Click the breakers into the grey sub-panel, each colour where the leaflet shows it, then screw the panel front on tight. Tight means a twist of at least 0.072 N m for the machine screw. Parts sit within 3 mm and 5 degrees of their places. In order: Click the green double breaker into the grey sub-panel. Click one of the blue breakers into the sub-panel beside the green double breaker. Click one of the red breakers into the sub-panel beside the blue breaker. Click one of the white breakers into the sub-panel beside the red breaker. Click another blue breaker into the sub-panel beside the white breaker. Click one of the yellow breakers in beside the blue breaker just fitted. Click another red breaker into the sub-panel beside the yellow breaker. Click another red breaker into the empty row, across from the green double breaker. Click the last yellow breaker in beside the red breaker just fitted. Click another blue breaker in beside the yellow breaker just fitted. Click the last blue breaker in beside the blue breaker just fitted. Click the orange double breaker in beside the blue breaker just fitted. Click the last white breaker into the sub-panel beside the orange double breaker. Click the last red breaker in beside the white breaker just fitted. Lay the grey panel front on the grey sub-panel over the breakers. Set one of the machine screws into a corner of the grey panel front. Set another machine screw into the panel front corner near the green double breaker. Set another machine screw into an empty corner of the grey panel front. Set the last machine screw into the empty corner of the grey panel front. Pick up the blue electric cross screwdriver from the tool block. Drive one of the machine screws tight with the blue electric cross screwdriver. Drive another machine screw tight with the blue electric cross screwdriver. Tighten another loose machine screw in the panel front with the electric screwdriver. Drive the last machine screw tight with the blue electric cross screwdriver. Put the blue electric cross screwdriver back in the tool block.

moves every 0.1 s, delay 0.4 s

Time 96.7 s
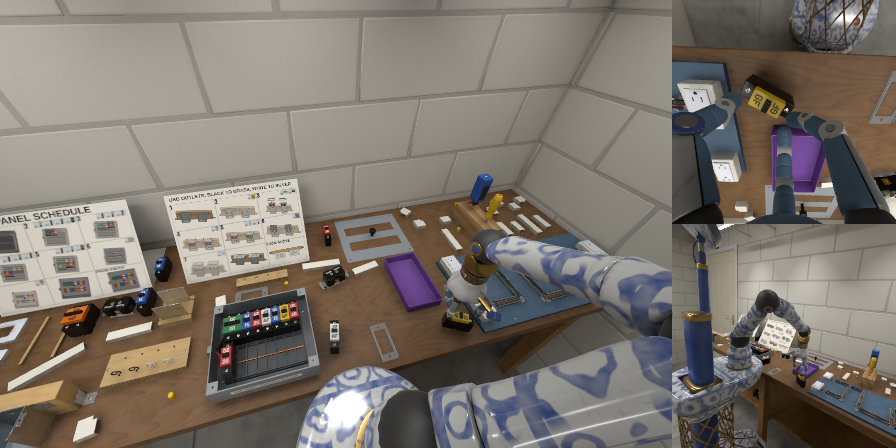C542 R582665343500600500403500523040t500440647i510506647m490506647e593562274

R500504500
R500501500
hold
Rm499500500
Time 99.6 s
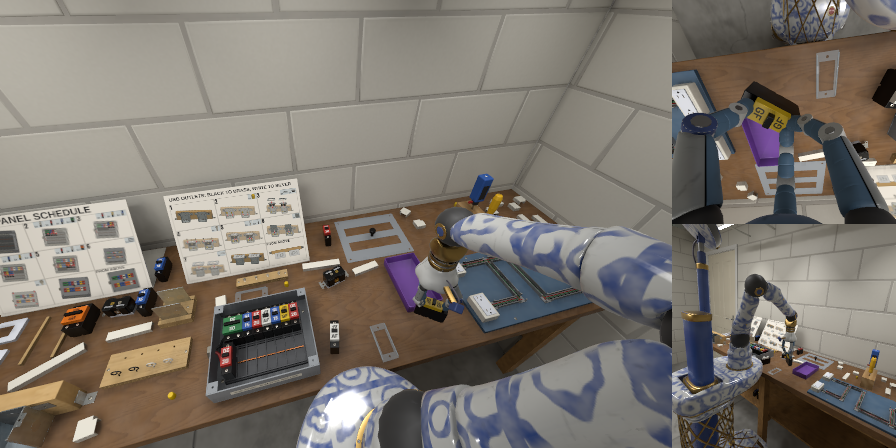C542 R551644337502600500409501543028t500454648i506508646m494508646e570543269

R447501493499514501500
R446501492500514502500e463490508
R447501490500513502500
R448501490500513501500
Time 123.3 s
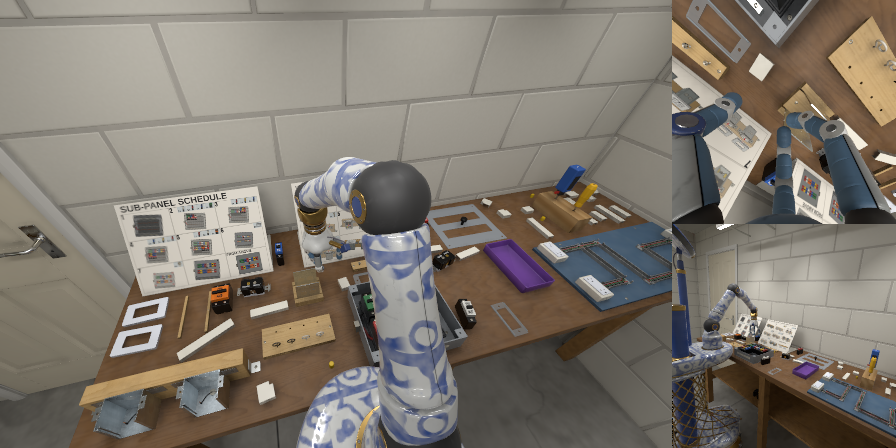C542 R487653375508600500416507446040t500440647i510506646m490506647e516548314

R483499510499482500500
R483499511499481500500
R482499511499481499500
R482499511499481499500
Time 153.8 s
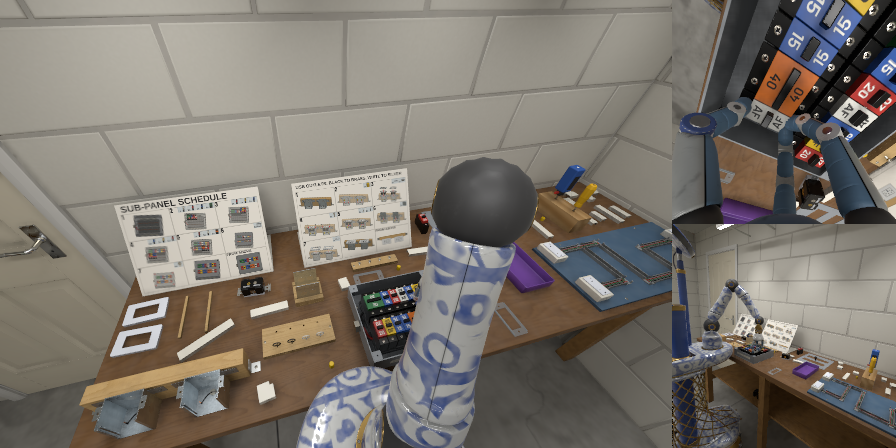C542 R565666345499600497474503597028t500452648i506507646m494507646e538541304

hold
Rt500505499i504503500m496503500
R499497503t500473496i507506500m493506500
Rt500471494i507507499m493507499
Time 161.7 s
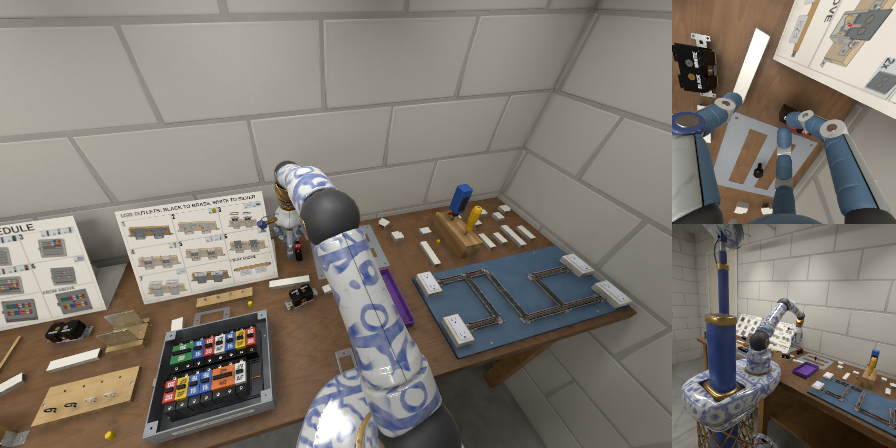C542 R461654399490599498484500599040t500440647i511506646m490506646e497567328

hold
hold
hold
hold
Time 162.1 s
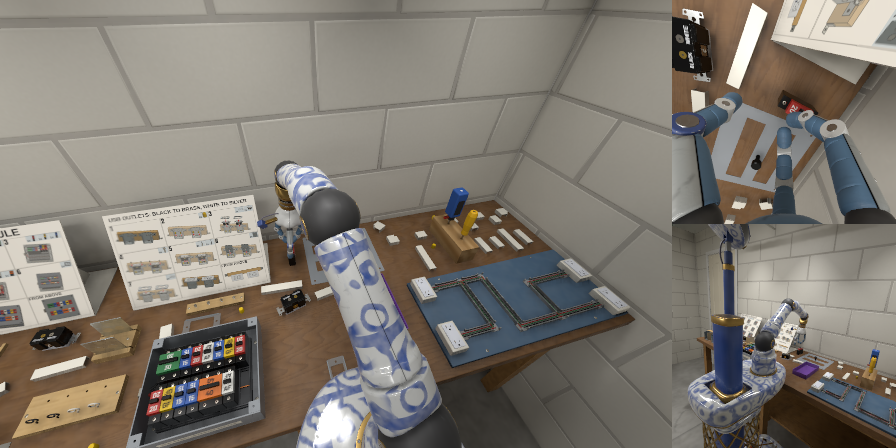C542 R461654399490599498484500599040t500440647i511506646m490506646e498567328

hold
R498504508
R496509517
R494514526
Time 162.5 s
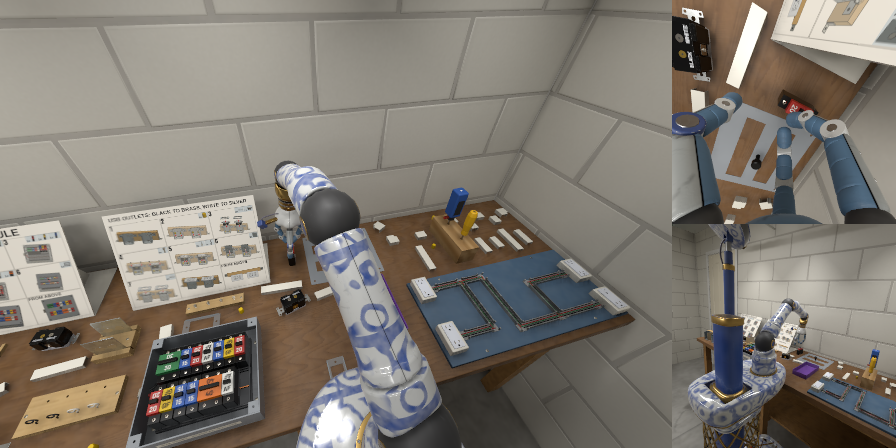C542 R461654399490599498484500599040t500440647i511506646m490506646e497567328

R493515531500499501500
R494513527
R495510519
R497505510
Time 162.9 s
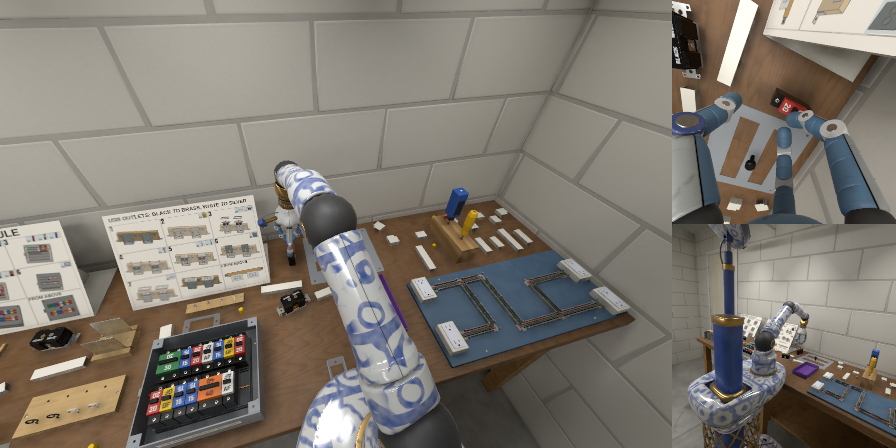C542 R460657405490599498484501599040t500440647i511506646m490506646e496576333

hold
hold
hold
R501507499501499500500
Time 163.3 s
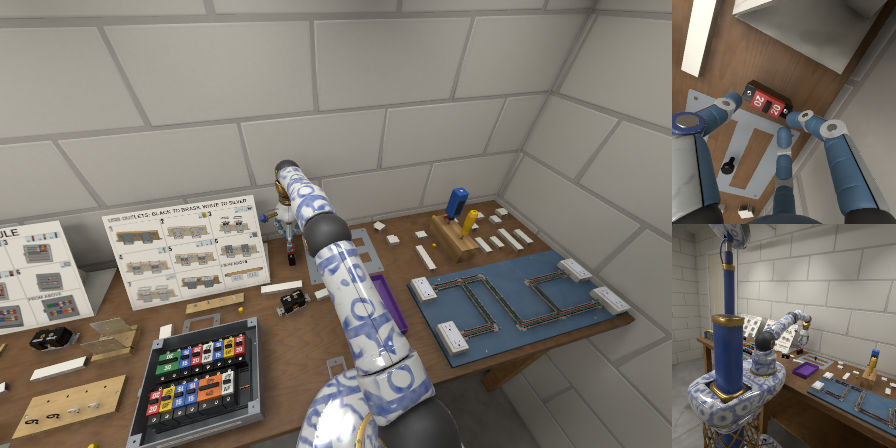C542 R457661414490599497483501599040t500440647i511506646m490506646e495592341

R502514499
R501516499
R501515500
R500513500
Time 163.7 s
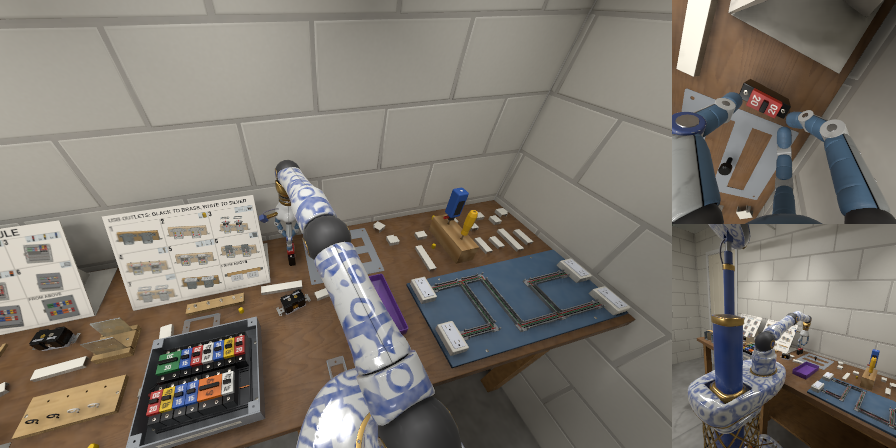C542 R458663414489599498483500598040t500440647i511506646m490506646e495591340

R500509500
hold
R500502499m500500501
Rm500499502
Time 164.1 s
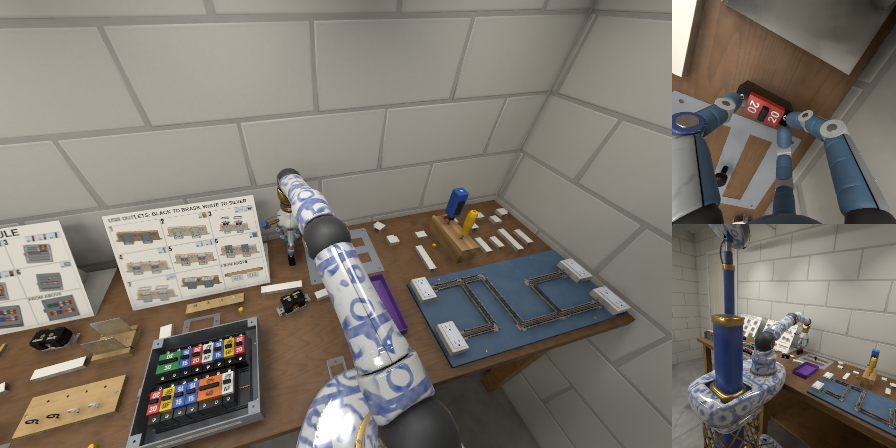C542 R458669414489599498482500598040t500440647i511506646m490506646e495593341

Rm499499503
Rt500513500i493497498m499499502
Rt500526501m499500501
Rt500526500i494497498m509494495
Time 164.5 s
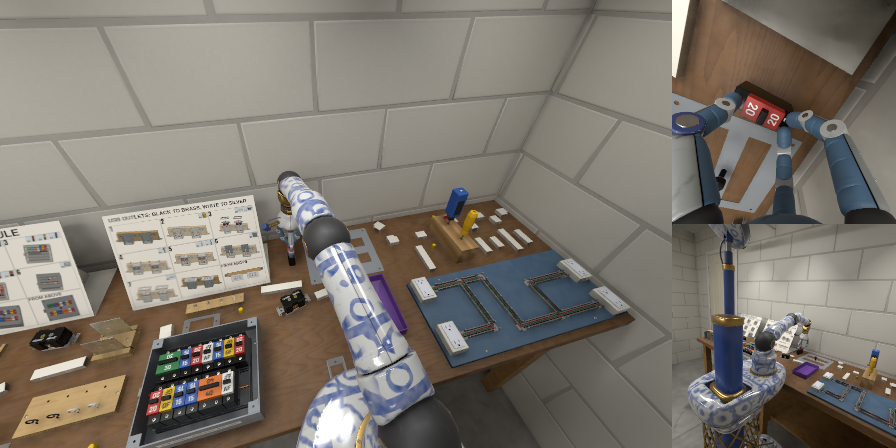C542 R458670414489599499482499598040t500440647i511506646m490506646e495592341

Rt500527498m513490492
R500503501t500531493i496493497m515487488
Rt500533491i494488495m514484488
Ri492483492m512481488
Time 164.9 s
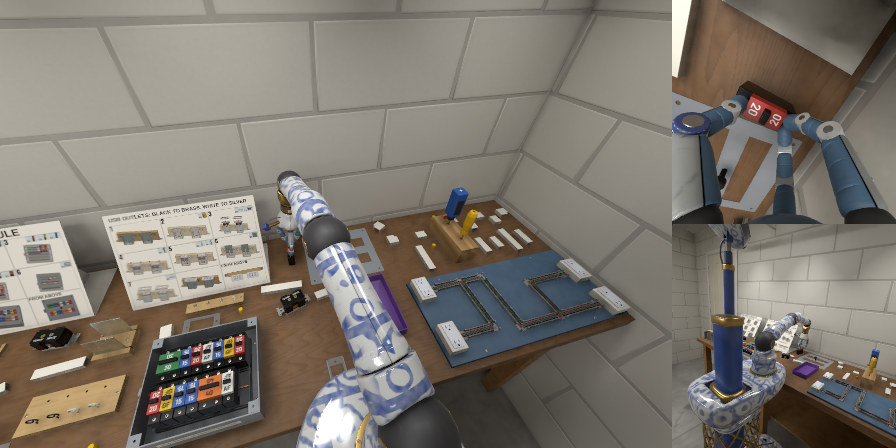C542 R458669414490599498482500598029t500452649i506507646m492507647e495592341

Ri492479491m510478488
Ri491479490
hold
hold
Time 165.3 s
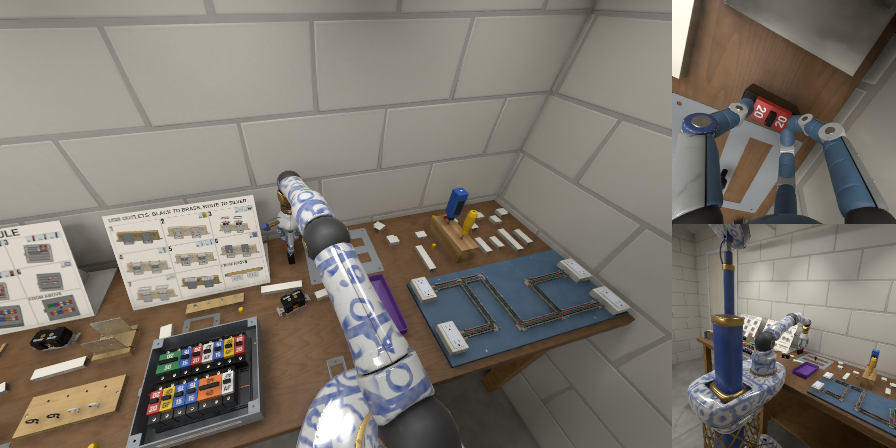C542 R458670414489599498482500598028t500454648i506507646m494508646e495593341

hold
R500493500
R500481498
R498466492
R497458483
R497459471500499500500
R497465460
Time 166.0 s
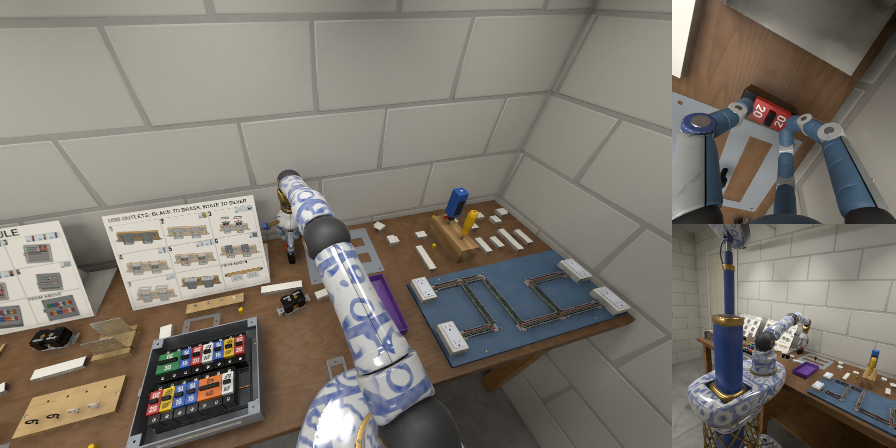C542 R458666413489599498482500598028t500454648i506507646m494507646e495591340

R496473453499499500500
R494481450499499499500
R493490448499498499500
R492495446
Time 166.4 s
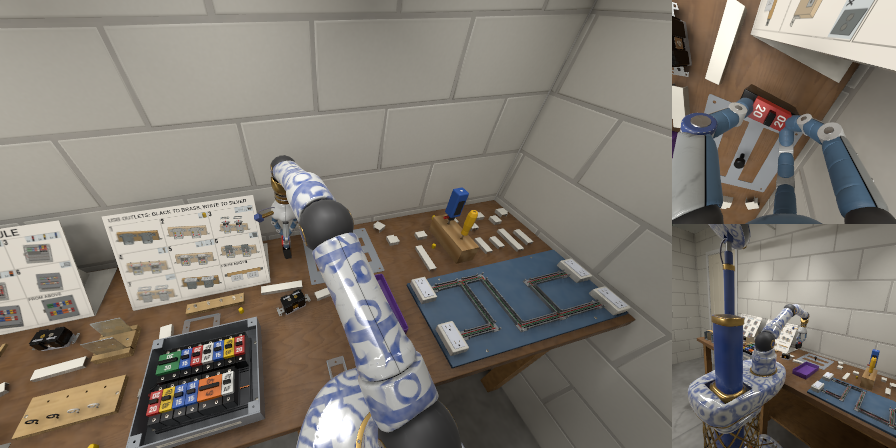C542 R456650402489599499482499598027t500454648i506507646m494507646e496571330

R493498447
R494500447498499500500
R494501447498498500500
R493501446
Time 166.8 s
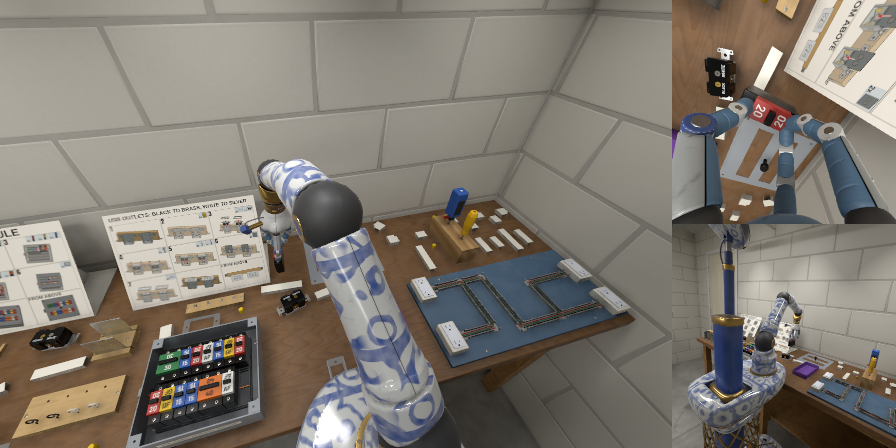C542 R454645380489599499480499598027t500454648i506507646m494507646e498554314

R493501445499499499500
R494501446499498499500
R495501447
R494501446
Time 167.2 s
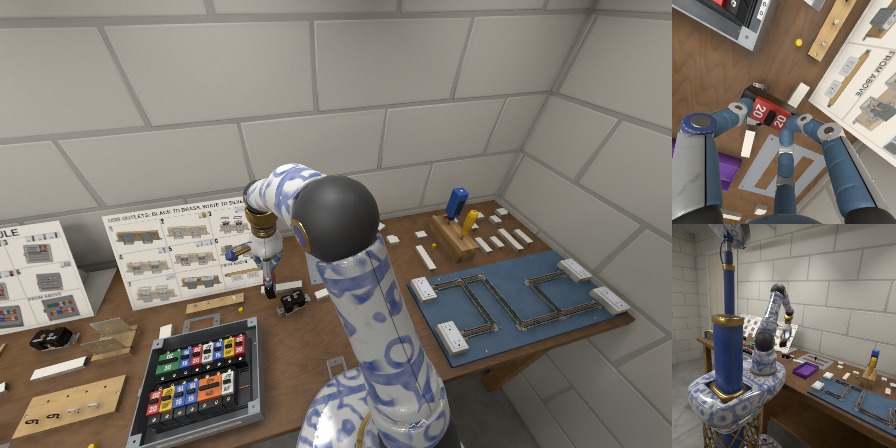C542 R451646357489599498478500598027t500454648i506507646m494507646e501544301

R493500445498499500500
R493500446
R494501448499498499500
R494502452
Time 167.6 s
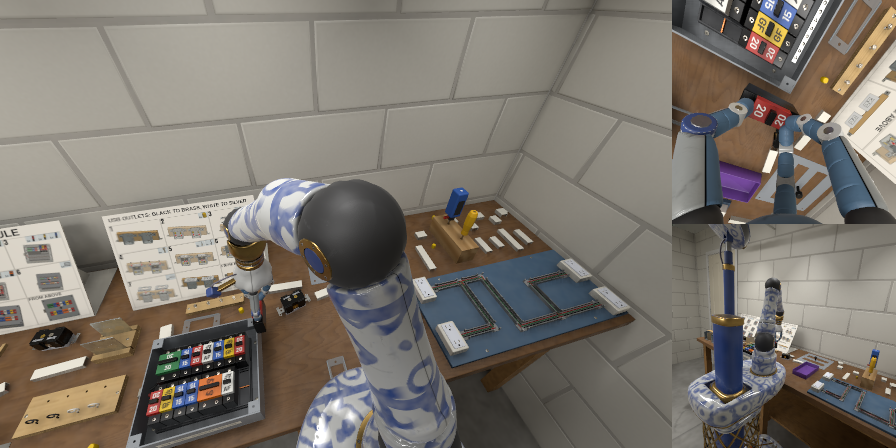C542 R448646334490599498476500597027t500454648i506507646m494507646e505539289

R495501463
R497499475
R498499487
R499499496
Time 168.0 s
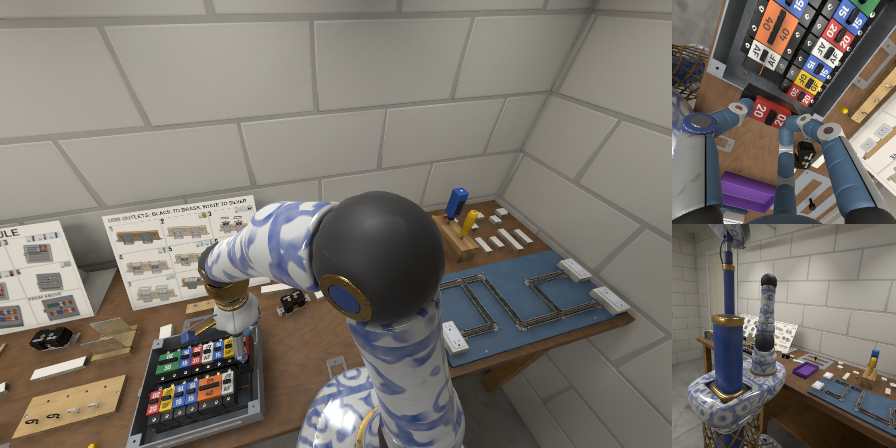C542 R446647311491600497474500597027t500454648i506507646m494507646e508536280

R500499500499500500500
hold
R500501500
R501510501501500502500
